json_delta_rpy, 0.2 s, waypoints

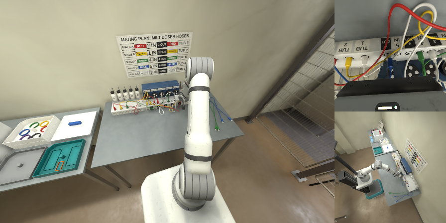R 722 -202 85, 73 -7 -68, 9 100 -1, 13. Base. Head -17 47. Camera 0 127 747, 65 -20 -73, -29 -96 0

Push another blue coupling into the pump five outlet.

{"arm": {"position": {"x": -11.6, "y": 2.6, "z": -0.3}, "rotation": {"roll": 0.0, "pitch": 0.1, "yaw": 0.0}, "grip": 0.00}, "head": {"pan": 0.0, "tilt": -0.2}}
